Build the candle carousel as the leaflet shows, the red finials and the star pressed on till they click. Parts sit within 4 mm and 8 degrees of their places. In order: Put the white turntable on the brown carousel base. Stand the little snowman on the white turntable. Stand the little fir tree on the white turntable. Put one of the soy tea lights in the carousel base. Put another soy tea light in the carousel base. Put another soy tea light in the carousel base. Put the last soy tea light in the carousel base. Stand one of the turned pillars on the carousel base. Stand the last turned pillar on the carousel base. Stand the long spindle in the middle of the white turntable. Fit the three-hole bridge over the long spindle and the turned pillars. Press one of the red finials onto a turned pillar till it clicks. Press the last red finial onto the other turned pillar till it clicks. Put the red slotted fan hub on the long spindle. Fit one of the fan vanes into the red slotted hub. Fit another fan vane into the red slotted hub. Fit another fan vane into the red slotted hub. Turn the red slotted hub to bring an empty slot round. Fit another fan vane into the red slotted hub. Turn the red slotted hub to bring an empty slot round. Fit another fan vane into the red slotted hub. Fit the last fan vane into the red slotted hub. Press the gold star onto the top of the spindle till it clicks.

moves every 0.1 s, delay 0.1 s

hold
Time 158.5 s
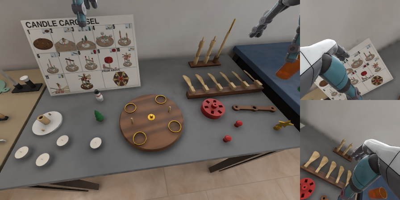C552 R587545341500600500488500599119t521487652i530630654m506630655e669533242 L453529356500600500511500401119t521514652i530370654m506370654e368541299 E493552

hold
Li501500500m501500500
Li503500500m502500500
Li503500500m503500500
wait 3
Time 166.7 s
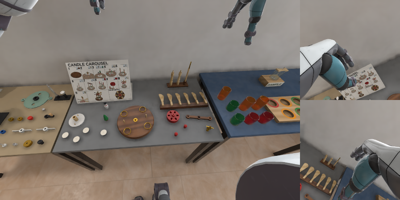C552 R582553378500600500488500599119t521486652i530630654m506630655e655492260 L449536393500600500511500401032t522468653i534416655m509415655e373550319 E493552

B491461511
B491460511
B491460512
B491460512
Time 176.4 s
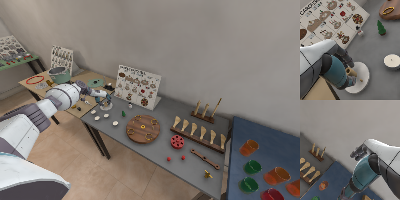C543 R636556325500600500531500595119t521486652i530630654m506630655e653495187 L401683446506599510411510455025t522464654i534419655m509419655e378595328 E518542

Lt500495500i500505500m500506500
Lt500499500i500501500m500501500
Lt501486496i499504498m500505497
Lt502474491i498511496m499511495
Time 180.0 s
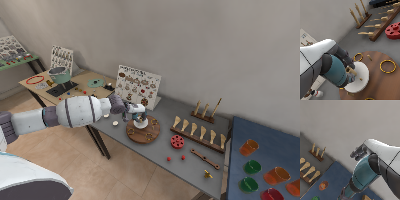C543 R636556326500600500531500595119t521486652i530630654m506630655e652495188 L482669388506600508419509442011t522458653i534426654m508425654e360590314 E518542

L504507497
hold
hold
hold
L500505501
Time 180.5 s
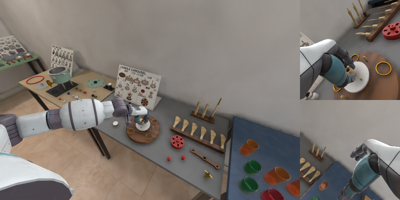C543 R636556325500600500531500595119t521486652i530630654m506630655e653495188 L484671386506600508419509442011t522458653i534426654m508425654e362593314 E518542

L500510501499499499500
L500512500
L500510500
L500509501
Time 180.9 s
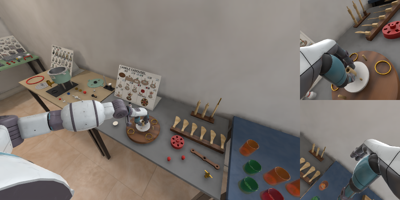C543 R636556325500600500531500595119t521487652i530630654m506630655e653495188 L484675386506600507420509441011t522458653i534426654m508425654e363594314 E518542

L500509500
L500506500
hold
hold
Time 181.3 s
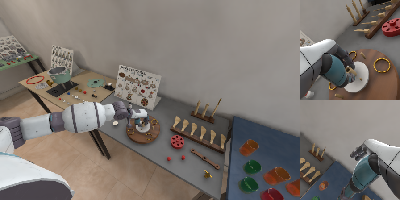C543 R636556326500600500531500595119t521486652i530630654m506630655e653495188 L484678387507600507420510441011t522458653i534426654m508426654e364596314 E518542

hold
Lt501485495i498509497m500508497
Lt500499500i500501500m500501500
Lt500501500i500499500m500499500
hold
Li500499500m500499500
Lt500500499i500499500m500499500
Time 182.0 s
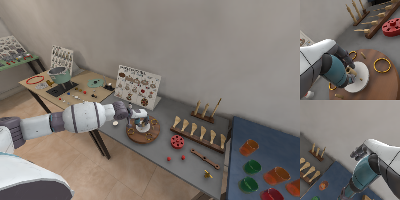C543 R636556326500600500531500595119t521486652i530630654m506630655e652495188 L484678387507600507420510441016t522460653i534424655m508424654e364596314 E518542

Lt500504500i500495500m500495500
Lt500505500i499494500m500494500
Li499496500m501496500
Lm501500500
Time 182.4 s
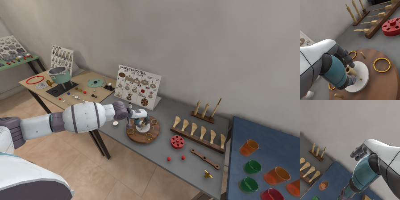C543 R636556325500600500531500595119t521486652i530630654m506630655e653495188 L484678387507600507420510441025t522464653i534419655m508419654e364596314 E518542

Li500501500
Lm500501500
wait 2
L500493500t500502500i500498500m500498500
L500485500
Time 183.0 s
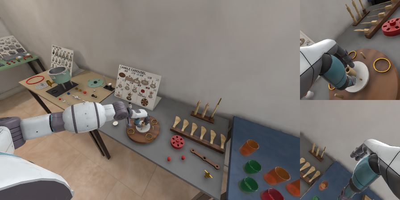C543 R636556325500600500531500595119t521486652i530630654m506630655e653495188 L484678387506600507420509441025t522465653i534419655m509419654e364596314 E518542

L499475503
L496471507500502500500t500502500i500498500m500498500e494481506
L489472519500504501500t500504500i500496500m500496500
L483478531500507501500m500496500
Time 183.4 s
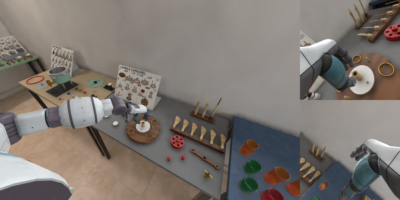C543 R636556325500600500531500595119t521486652i530630654m506630655e653495188 L484669388507599508419510442030t521467653i534417655m509417654e362591315 E518542

L479488540500509500500
L476495545500509500500
L476500546501509500500
L476501546501510500500
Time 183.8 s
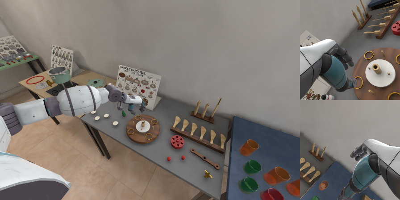C543 R636556326500600500531500595119t521486652i530630654m506630655e653495188 L476663403507600507413509452037t521470653i534414655m509413654e363585320 E518542

L476503545501510500500
L476504546501510500500
L475507546501509501500
L476508545501509501500
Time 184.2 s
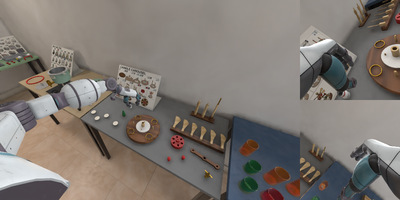C543 R636556326500600500531500595119t521486652i530630654m506630655e653495188 L464664426508599507406510467037t521471653i534414655m509413654e370587326 E518542

L478510541501508501500
L482512535501507501500
L488513522501505501500
L495512511
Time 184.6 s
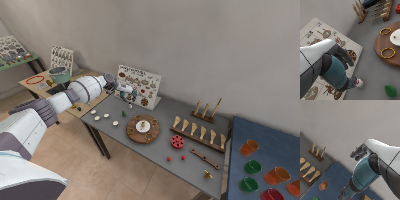C543 R636556326500600500531500595119t521486652i530630654m506630655e653495188 L456668440509599507403511477037t521471653i534414655m509413654e384592334 E518542

L498508503
hold
hold
hold
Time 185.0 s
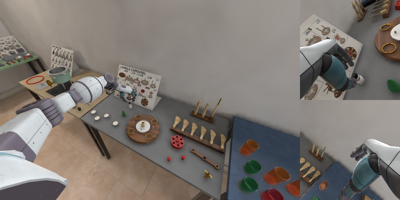C543 R636556326500600500531500595119t521486652i530630654m506630655e653495188 L455671443509599508403510479037t521471653i534414655m509413654e388594336 E518542

hold
hold
L499508501500501500500
L499517501
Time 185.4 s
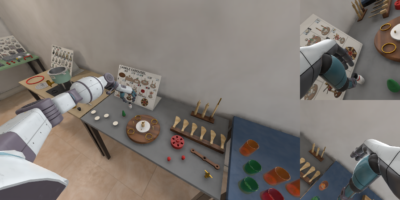C543 R636556326500600500531500595119t521487652i530630654m506630655e653495188 L455672443509599508403510479037t521471653i534414655m509413654e388594335 E518542

L500527500e511509502
L500531500e512510502
L500527501
L501519501
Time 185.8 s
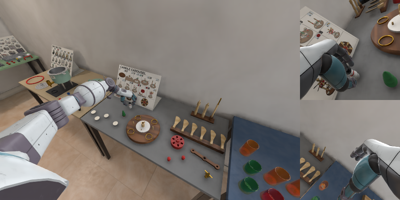C543 R636556325500600500531500595119t521486652i530630654m506630655e653495187 L454683443509599507403510480037t521471653i534414655m509413654e392597336 E518542

L500509500
hold
hold
Lt500499501i500503500m500502500
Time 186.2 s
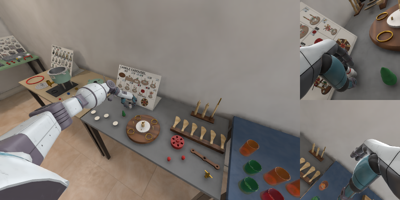C543 R636556325500600500531500595119t521486652i530630654m506630655e653495188 L454686443509599508403510479037t521471653i534414655m509413654e395600336 E518542

Lt500495501i500506500m500505500
Lt500492500i500509500m500508500
Lt500494500i500506500
Lt500495500i500506500m500505500
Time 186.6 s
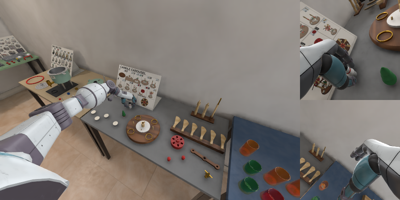C543 R636556325500600500531500595119t521487652i530630654m506630655e653495187 L454687443509599508403510479025t521465653i534421655m509419655e395600336 E518542

Lt500499500m500505500
Lt501491497i499505498m500504498
Lt502482495i498508497m499506497
L500499500t502478493i498510496m499507496
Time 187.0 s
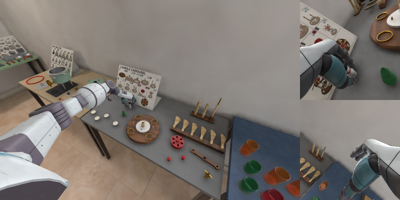C543 R636556325500600500531500595119t521486652i530630654m506630655e653495188 L454686443509599508403510479019t521463653i534424655m509423654e395600336 E518542

L500494500t502478493i498511496m499508496
L500489500t502478493i498513496m500510496
L500486500
L499487500
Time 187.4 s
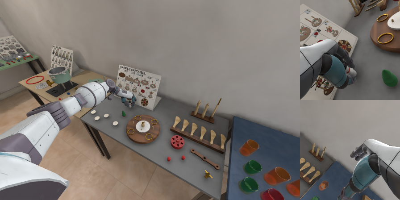C543 R636556325500600500531500595119t521486652i530630654m506630655e653495187 L455683443509599508403510479017t521461653i534424654m509423653e394599336 E518542

L499491500
hold
hold
hold
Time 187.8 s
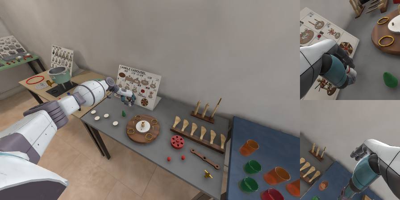C543 R636556325500600500531500595119t521486652i530630654m506630655e653495188 L454681443509599508403510479017t521461653i534424655m509423654e392597336 E518542

L503495495500502500500
L506490488501504500500
L511486474501509500500
L515485462501513500500t503477492e476493488
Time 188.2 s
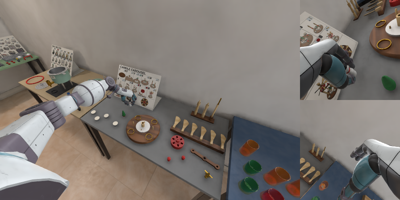C543 R636556325500600500531500595119t521486652i530630654m506630655e652495187 L456678440509599508402510484017t521461653i534424655m509423654e389597335 E518542

L519484455500516500500e476492488
L520484452500517499500t503474491i498515495m499512496e479493489
L521488450500518499500t503471489i497517494m499513494
L521487452500517499500t503470489m499514494
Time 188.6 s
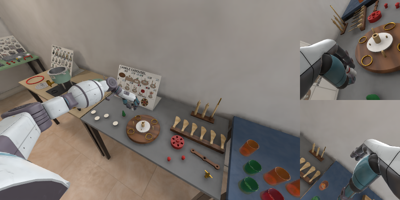C543 R636556325500600500531500595119t521486652i530630654m506630655e653495188 L463672423510599508401510503017t521461652i534424655m509423654e379594330 E518542

L521488451499517499500
L521489451499518499500t504471489
L522492450499518499500t504472490m500513495e494497496
L521496451499518499500t503473490i497515494m500512495
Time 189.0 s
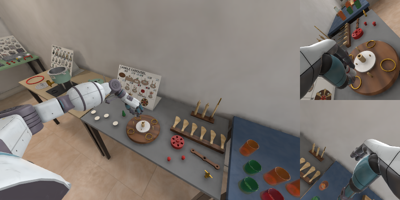C543 R636556325500600500531500595119t521486652i530630654m506630655e653495188 L473667400513599506406510531016t521460652i534424655m508424654e374593326 E518542

L520503455499517499500t503474491i497515495
L518511460499515500500t503475491
L512513473499510500500i498514495
L506512487t503476492m500511496
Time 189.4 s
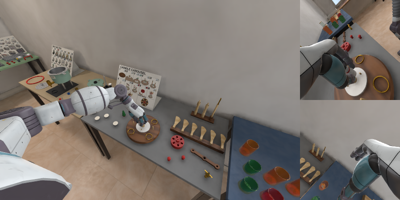C543 R636556326500600500531500595119t521486652i530630654m506630655e653495188 L480668383514599503414510550016t521460653i534424655m508423654e373594325 E518542

L502508496500502499500
Lt502482495i498511497m500508497
L500500500499500500500t502485496i498510497m500507497
Li498509497
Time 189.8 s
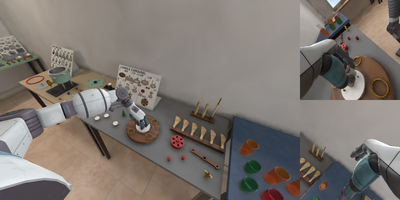C543 R636556326500600500531500595119t521486652i530630654m506630655e653495188 L482672379515599503417511554016t521461653i534424655m509423654e374596324 E518542

hold
L500501500501500500500t502485496m500506498
L499506500
L499512499502500499500
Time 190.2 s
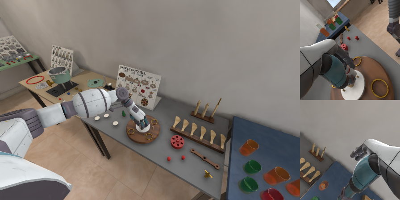C543 R636556326500600500531500595119t521486652i530630654m506630655e652495188 L482672379515599502416511554017t521461653i534425655m509423654e374596324 E518542

L500514499
L500512499
L500509500
L500509500
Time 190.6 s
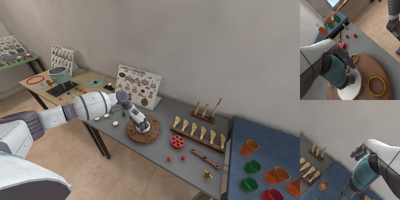C543 R636556326500600500531500595119t521487652i530630654m506630655e653495188 L482677379516599504416511554017t521461653i534425655m509423654e374598323 E518542

L500506500e500499501
hold
hold
hold
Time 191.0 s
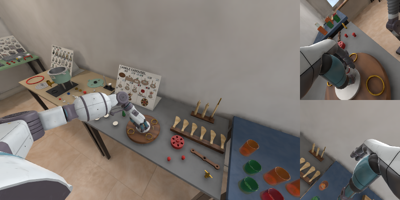C543 R636556325500600500531500595119t521486652i530630654m506630655e653495188 L481679379516599504416511554017t521461653i534425655m509423654e374598323 E518542

Lt502488497i498507498m500505498
Lt501496499i499502499m500502499
Lt500501500i500499500m500499500
hold
Lt500501500m500499500
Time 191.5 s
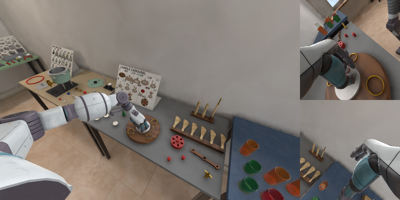C543 R636556325500600500531500595119t521486652i530630654m506630655e653495188 L481679379516599504416511554019t521462653i534423655m509423654e374598323 E518542

Li500499500m500499500
Lt500503500i500497500m500497500
Li500496500m500496500
Lm500497500
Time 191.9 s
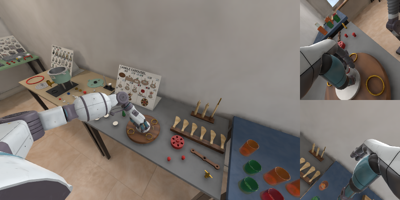C543 R636556325500600500531500595119t521486652i530630654m506630655e653495188 L481679379516599504416511554023t521464653i534422655m509421654e374598323 E518542

Li500498500m500499500
Li499499500
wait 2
L500492500t501502500i500498500m500498500
L500482500
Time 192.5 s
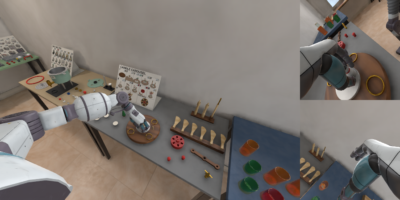C543 R636556325500600500531500595119t521486652i530630654m506630655e653495188 L481679379516599504416511554028t521466653i534418655m509418654e374598323 E518542

L500470501t500501500
L498465502500499500500t500501500i500498500m500499500
L490466510500496500500t500501500m500499500
L481472520499492500500m500499500
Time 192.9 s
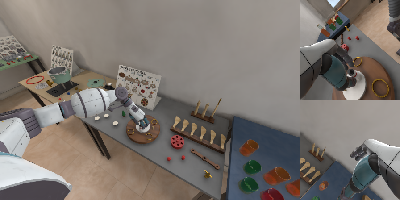C543 R636556325500600500531500595119t521486652i530630654m506630655e653495188 L481668379515599504416511553031t521468653i534416655m509416654e372594323 E518542

L471483530498489500500t500501500e489485498
L464493538498486501500e490487498
L460501542498485501500
L461505541499485501500
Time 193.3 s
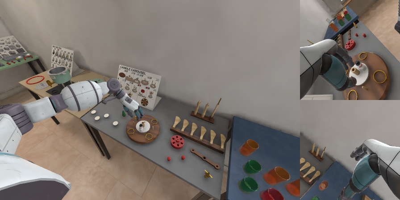C543 R636556326500600500531500595119t521486652i530630654m506630655e653495188 L470660391514599505409511540033t521469653i534415655m509415654e367588323 E518542

L462507541499485501500
L462509540499485501500
L464513537499486501500e503500503
L469517533499487501500
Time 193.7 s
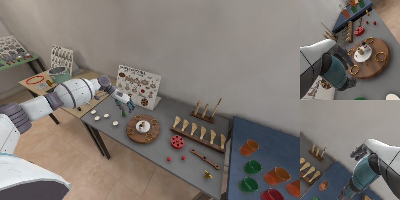C543 R636556325500600500531500595119t521486652i530630654m506630655e653495188 L454663409512599505402511519033t521469653i534415655m509415654e367588322 E518542

L480517522500491501500
L490515511
L497509503501499501500
hold
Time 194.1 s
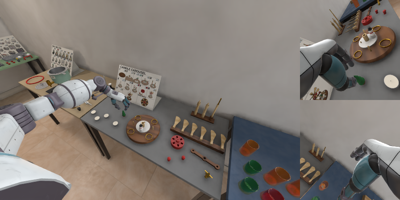C543 R636556325500600500531500595119t521487652i530630654m506630655e653495187 L444669418511599505401510506033t521469653i534415655m509415654e369590323 E518542

hold
L500500500
L500502500
L501509500
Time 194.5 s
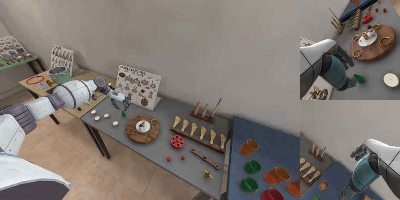C543 R636556325500600500531500595119t521486652i530630654m506630655e653495188 L444670419510599505401510505033t521469653i534415655m509415654e369590324 E518542

L501517500
L501527500
L500532500
L500528500
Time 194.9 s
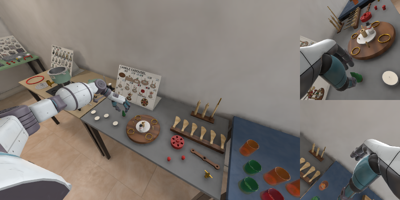C543 R636556325500600500531500595119t521486652i530630654m506630655e653495188 L444677419510599505401510505033t521469653i534415655m509415654e372593324 E518542

L499519500e505505501
L500509500
hold
L500500500
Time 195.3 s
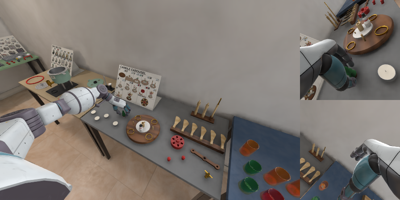C543 R636556325500600500531500595119t521486652i530630654m506630655e653495187 L444685419510599505401510505033t521469653i534415655m509415654e375596324 E518542

Lt500499500i500503500m500502500
Lt500495500i500506500m500505500
Lt500492500i500509500m500508500
Lt500489500i500506500m500510500
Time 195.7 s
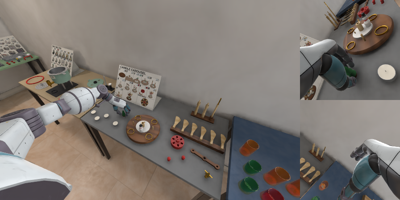C543 R636556325500600500531500595119t521486652i530630654m506630655e653495187 L444685419510599505401510505027t521466653i534419655m509418654e375597324 E518542

Lt500495500i500506500m500505500
Lt500497500i500505500m500505500
Lt501491497i499506498m500505498
Lt502478492i498510496m499510495
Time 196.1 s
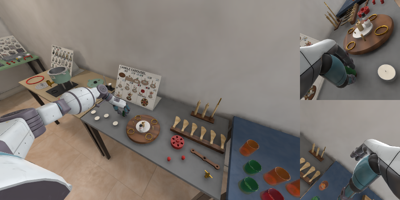C543 R636556325500600500531500595119t521486652i530630654m506630655e653495188 L444685419510599505401510505016t521461654i534425655m509424655e375596324 E518542

L500500500
L500495500t502478492i498510496m499512494
L500490500t503477491i498511496m499515493
L500486500t502483494i498508497m500512494
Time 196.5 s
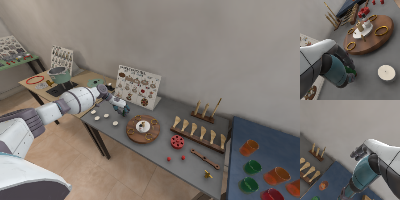C543 R636556325500600500531500595119t521486652i530630654m506630655e653495187 L444684419510599505401510505010t522456652i533428654m508424655e374596324 E518542

L500486500
L500491500
hold
hold
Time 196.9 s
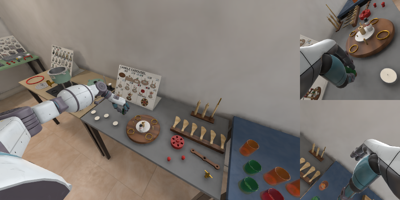C543 R636556325500600500531500595119t521486652i530630654m506630655e653495188 L444679419510599505401510505010t522456652i533427654m509424655e372594324 E518542

hold
L505494497
L512488493
L525483486501500500500
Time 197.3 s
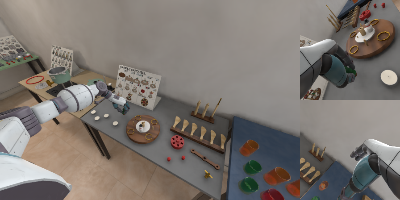C543 R636556325500600500531500595119t521486652i530630654m506630655e653495187 L446678418510599505401510505010t522456652i533427654m509424655e372594323 E518542

L538482479501500499500e491492496
L546482474
L548482474501500499500t501482494i499509497m499514493
L549485473t502479492i498510496m499515492
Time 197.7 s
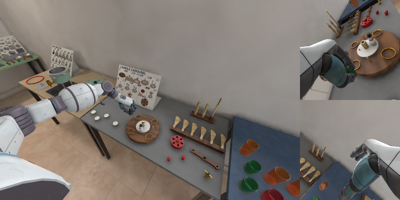C543 R636556325500600500531500595119t521486652i530630654m506630655e653495188 L459671411510599507401510505010t522456652i533427654m509424655e369591323 E518542

L548488473t501482494i498509497m499514493
L545494475501499498500t502479492i498510496m499515492e505502504
L540501478t502480493e507503504
L526507485t502482494i499508497m500514493
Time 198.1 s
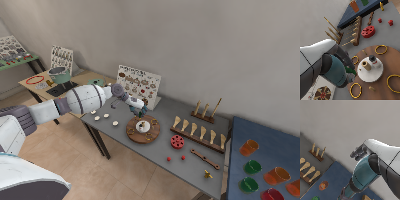C543 R636556325500600500531500595119t521487652i530630654m506630655e652495188 L481667398511599508401511505010t521456652i533428654m508425655e370591323 E518542

L513509493t501483494m500513493
L503508498t501482493
Lt501484495i498507498
hold
